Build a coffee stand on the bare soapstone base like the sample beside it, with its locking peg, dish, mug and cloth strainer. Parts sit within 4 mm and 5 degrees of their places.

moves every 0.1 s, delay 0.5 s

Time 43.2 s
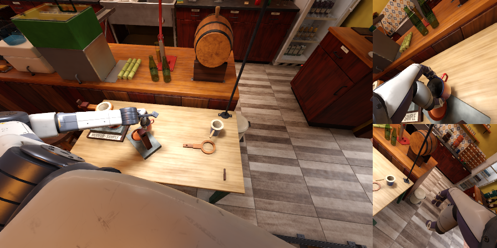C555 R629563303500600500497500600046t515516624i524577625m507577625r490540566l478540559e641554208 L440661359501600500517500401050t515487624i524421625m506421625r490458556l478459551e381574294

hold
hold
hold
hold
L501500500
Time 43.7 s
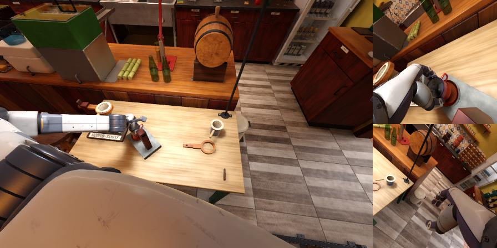C555 R629563303500600500497500600046t515516624i524577625m507577625r490540566l478540559e641554208 L430664354500600500523500403050t515487624i524421625m506421625r490458556l478459551e378568292

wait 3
L500505500501500499500
L501511500
L500513499
L500512500
L500509500
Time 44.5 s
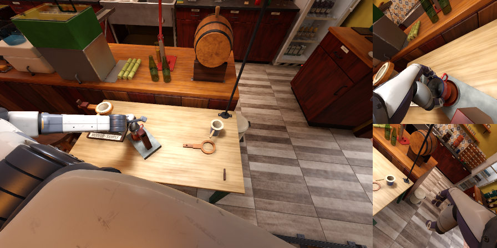C555 R629563303500600500497500600046t515516624i524577625m507577625r490540566l478540559e641554208 L430664354500600500523500403050t515487624i524421625m506421625r490458556l478459551e379568292

L501506500
L500503500
hold
hold
Lt500482497r500499499e501497504
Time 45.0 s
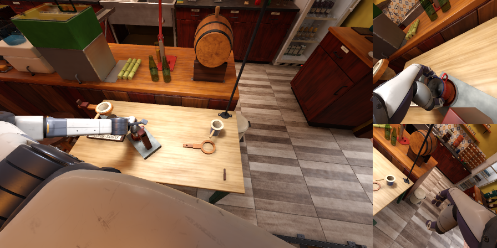C555 R629563303500600500497500600046t515516624i524577625m507577625r490540566l478540559e641554208 L430670354501600500523500403050t515487624i524421625m506421625r490458556l478459551e380573292

hold
Le501494506
hold
Le502494507
Lt500490499i500505499m500505499
Lt500499500i500501500m500501500
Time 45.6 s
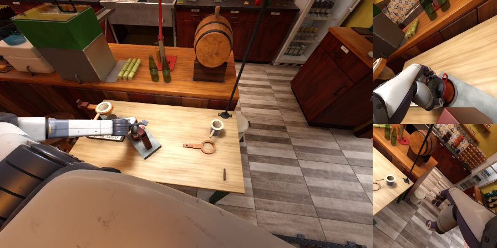C555 R629563303500600500497500600046t515516624i524577625m507577625r490540566l478540559e641554208 L430671354501600501523500403050t515487624i524422625m506421625r490457556l478459551e380573293

Lt500502500i500498500m500498500
Lt500504500i500496500m500496500
Lt500508500i500490500m500491500r500501502l500501501
Lt500509500i500489500m500490500r500502504l500501503
L500497500t500506500i500493500r500502507
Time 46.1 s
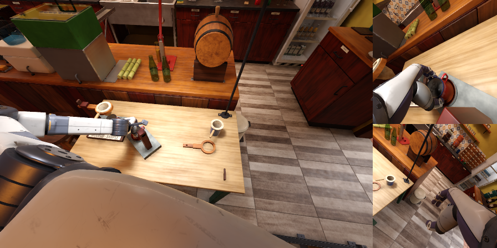C555 R629563303500600500497500600046t515516624i524577625m507577625r490540566l478540559e641554208 L430670354501600501523500403051t515488624i524421625m506421625r490457556l478459551e380570295

L500490500m500497500l501501506
L501477500500501499500
L504461499500504499500r500500502l500500503
L508448499500509500500r500500502l500500502
L512441498500514500500r500500502
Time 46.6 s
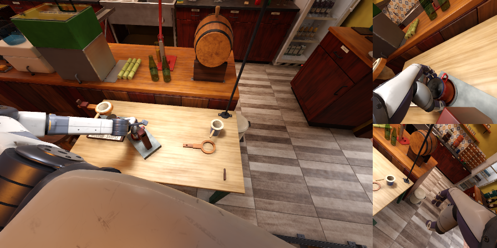C555 R629563303500600500497500600046t515516624i524577625m507577625r490540566l478540559e641554208 L430670354501600500523500403072t514497624i524410625m506410625r490459559l478460553e380570295

L517441497500519500500r500500502
L523446495500525500500l500500501
L528455495500530500500
L530468495500534500500
L531481495500535500500
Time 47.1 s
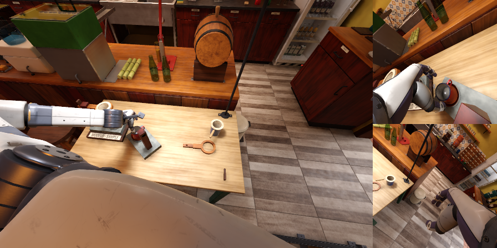C555 R629563303500600500497500600046t515516624i524577625m507577625r490540566l478540559e641554208 L433649354502600501512500401072t514497624i524410625m506410625r490459564l478461558e377554292

L531491495500536500500
L531497496500535500500
L531499496500535500500
L531500495500535500500
L531500494500535500500
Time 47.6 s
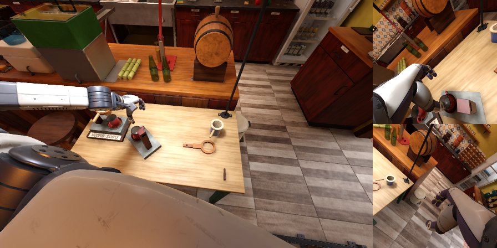C555 R629563303500600500497500600046t515516624i524577625m507577625r490540566l478540559e641554208 L449627351501600500452500412072t514497624i524410625m506410625r490459566l478461559e375541289

L532500494500536500500e511544516
L532500494500536499500e518545520
L533500494501536499500e524545523
L532501494500536500500
L531500495501535500500
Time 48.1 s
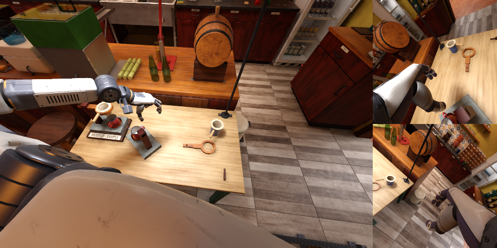C555 R629563303500600500497500600046t515516624i524577625m507577625r490540566l478540559e641554208 L464627348500600499412500452072t514497624i524410625m506410625r490459566l478461559e377555294

L531500494501535500500
L531500494500535501500
L532499495500535501500
L532501495500535500500
L532504494500535500500e548508527
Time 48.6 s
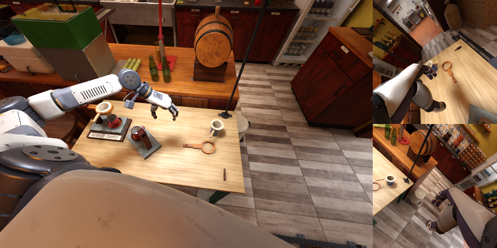C555 R629563303500600500497500600046t515516624i524577625m507577625r490540566l478540559e641554208 L483627345501600500402501522072t514497624i524410625m506410625r490459566l478461559e391579306

L531510494501535500500e548504525
L531519494501535500500
L530532494500534500500
L529545495500531500500
L525556496501527500500
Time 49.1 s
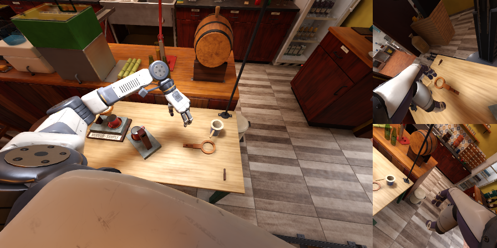C555 R629563303500600500497500600046t515516624i524577625m507577625r490540566l478540559e641554208 L498628342500600499431501572072t514497624i524410625m506410625r490459566l478461559e415589321

L520561496501522500500
L515561497500517500500
L512557498500513500500
L508546499501510499500
L506533499501507499500
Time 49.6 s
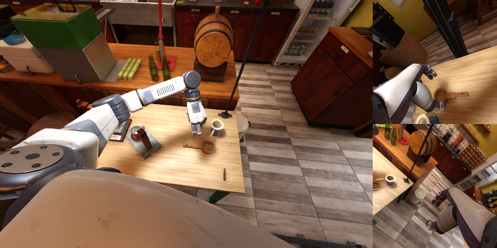C555 R629563303500600500497500600046t515516624i524577625m507577625r490540566l478540559e641554208 L513646339500600500482500598072t514497624i524410625m506410625r490459566l478461559e442595326

L503518500501504500500
L502507500
hold
hold
L499506499t501495500i500506500m500505500
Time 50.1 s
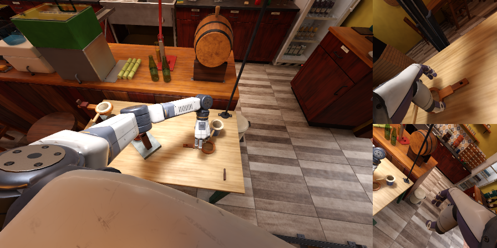C555 R629563303500600500497500600046t515516624i524577625m507577625r490540566l478540559e641554208 L519674338500600500506500600072t514497624i524410625m506410625r490459566l478461559e459602322

L499513499t501487500i500513500m500512500
L500519499i500513500m500512500
L500521500t500489500i500505500m500506500
L500519499t500497500i500504500m500505500
L500515499t500498500i500502500m500503500
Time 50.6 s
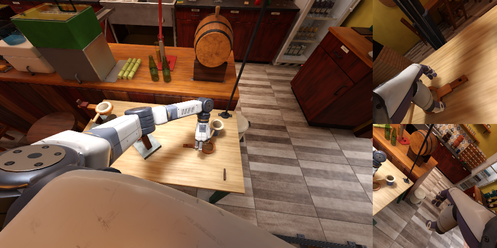C555 R629563303500600500497500600046t515516624i524577625m507577625r490540566l478540559e641554208 L519676338500600500507500600071t515497624i524411625m506411625r490459566l478461559e461603322

L500508500m500502500
Lt500492499i499505499m500504499r500500498l501500498
L500500501t500498500i500501500m500501500r500501500l501500500
Lt499500500i500499500
L500500500m500498501
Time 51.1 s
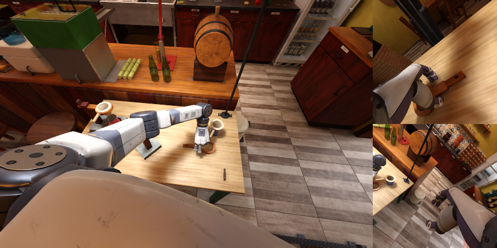C555 R629563303500600500497500600046t515516624i524577625m507577625r490540566l478540559e641554208 L519685338500600500507500600045t515484624i524424625m506423625r490459566l478461559e466605319

Lt500496500i500504500m500504500r500500501
Li500504500m500505500
Li500504500m500505500
Lt500496500i500504500m500505500
Lt500497500i500504500m500505500
Lt500497500i500504500m500505500
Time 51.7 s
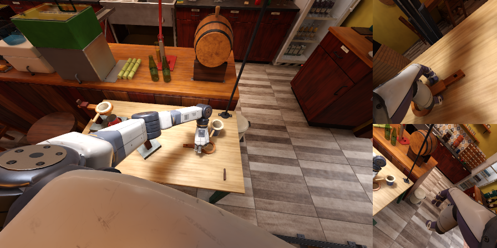C555 R629563303500600500497500600046t515516624i524577625m507577625r490540566l478540559e641554208 L519686338500600500507500600042t515481624i524424625m506425625r490460565l479461559e466605319

Lt500496500i500504500m500505500
Lt500501500i500504500m500501500
Li500504500
Lt500495499i500501500m500503499
Lt501484496i499504498m500508497r500499498l500500498
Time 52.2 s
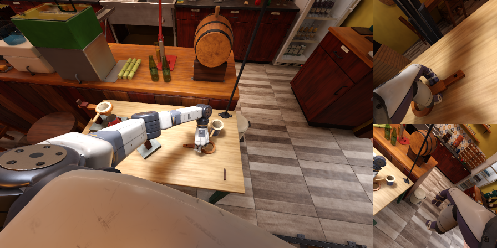C555 R629563303500600500497500600046t515516624i524577625m507577625r490540566l478540559e641554208 L519686338500600500507500600027t515475624i524432625m506433625r490460566l479461559e466605319

Lt502475493i499508497m499511496r500500497
Lt502475492i498510497m499512495l500500497
Lr500500497
Li498511497m499513495r500500497l501500498
Ll501499498
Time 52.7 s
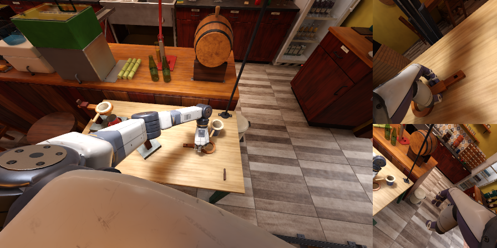C555 R629563303500600500497500600046t515516624i524577625m507577625r490540566l478540559e641554208 L519686338500600500507500600024t515474624i524435625m507435625r490460566l479461559e466605319

Lr500500497l500499498
L500499500
L500493500m500512495r500500497l500500498e495495504
L496486501
L481481502t501477493r499499498l500499498
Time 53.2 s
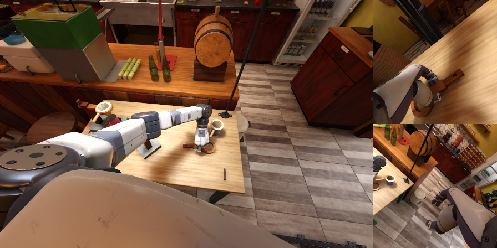C555 R629563303500600500497500600046t515516624i524577625m507577625r490540566l478540559e641554208 L519686338500600500507500600022t516472624i523435625m506435625r491460561l479460555e466605319

L464478503
L461466504
L469453503r500499499l500499499
L481442502
L490438501e476478511
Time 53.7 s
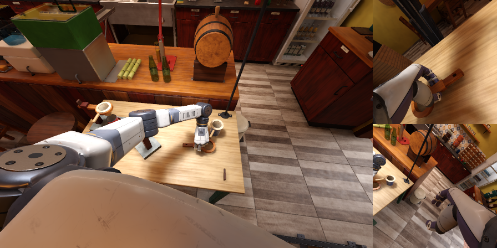C555 R628563303500600500497500600046t515516624i524577625m507577625r490540566l478540559e641554208 L516681338500600500507500600022t516472624i523435625m506435625r490460558l479459553e460604321

L497437501t501477492r500498499e483470515
L499437501499499500500e486462518
L495436502499496500500e483461515
L490439503499491500500e479460511
L481445505499483500500e468465503
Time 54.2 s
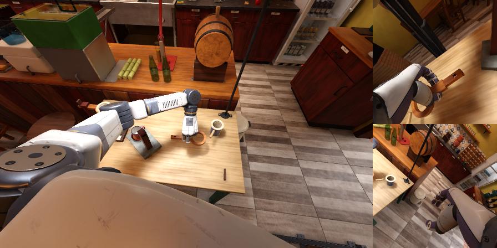C555 R629563303500600500497500600046t515516624i524577625m507577625r490540566l478540559e641554208 L502653340500600501507499600022t515472624i523435625m506435625r490458556l478458551e439596326

L471453507499475500500e458474494
L464468509499469500500e450483484
L462484510500467500500e449487478
L461497510500466500500e450492472
L461502510499465500500
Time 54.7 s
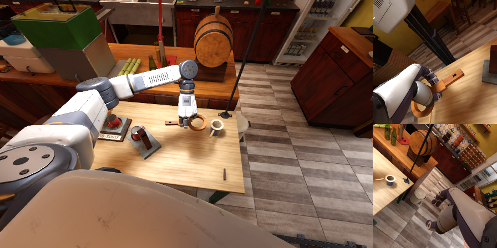C555 R629563303500600500497500600046t515516624i524577625m507577625r490540566l478540559e641554208 L498624341500600500493500600022t515472624i523435625m506435625r490457556l478458551e427576332

L461504510499466500500
L461505510500466500500
L461505510500466500500
L461505510500466500500
L461505510500466500500
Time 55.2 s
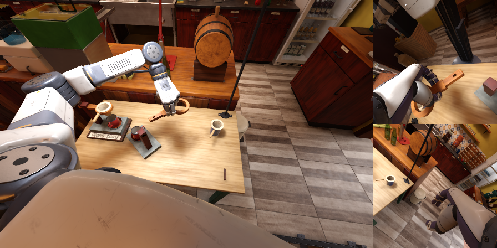C555 R629563303500600500497500600046t515516624i524577625m507577625r490540566l478540559e641554208 L478615346500600500438500578022t515472624i523435625m506435625r490457556l478458551e401569320

L461505510500466500500t500478493
L461505510501466500500
L462505509501467500500
L462508509500466500500
L463512508500466500500
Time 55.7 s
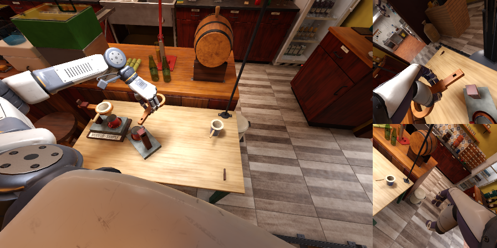C555 R629563303500600500497500600046t515516624i524577625m507577625r490540566l478540559e641554208 L457618351500600499404500527022t515472624i523435625m506435625r490457556l478458551e382559301

L465523506500467500500
L469533504501469500500
L482543499501477500500
L495546495500487500500
L502537494500495500500
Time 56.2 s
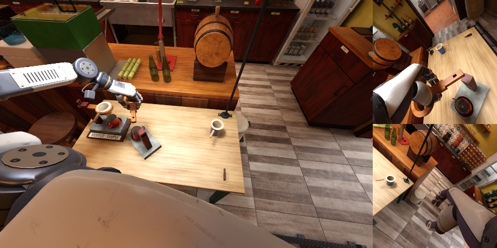C555 R629563303500600500497500600046t515516624i524577625m507577625r490540566l478540559e641554208 L435623357500600500409500459022t514473624i523435625m506435625r490457556l478458551e374544286

L504523496
L502511498
hold
hold
hold
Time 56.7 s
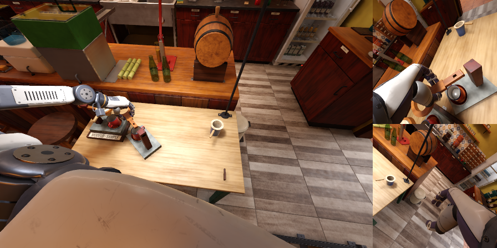C555 R629563303500600500497500600046t515516624i524577625m507577625r490540566l478540559e641554208 L429642355501600500425501434022t514473624i523435625m506435625r490457556l478458551e374545286

L501500500500500501500
L502500500500499501500
L504500499501498501500
L505499498
L505499496
